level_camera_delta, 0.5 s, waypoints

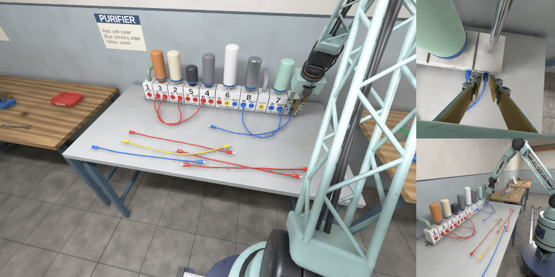R 456 588 815, 4 96 26, 98 1 -19, 27. Base. Head -24 45. Camera 651, 0 70 71, 100 0 0

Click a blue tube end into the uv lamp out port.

R486462486499496500500 B500500500
